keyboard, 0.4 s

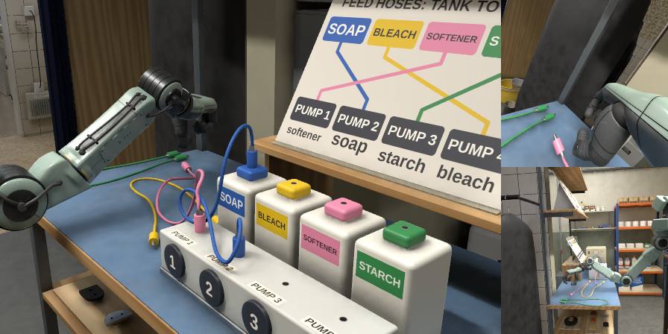R -136 356 1252, 4 92 40, 44 -37 82, 14, tips 23 33 128, 23 79 130, 7 53 89, -14 48 80. Base. Camera 443, 0 32 95, 100 0 0

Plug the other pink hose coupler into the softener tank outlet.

> a7 f19 s11 k3 e18 j15
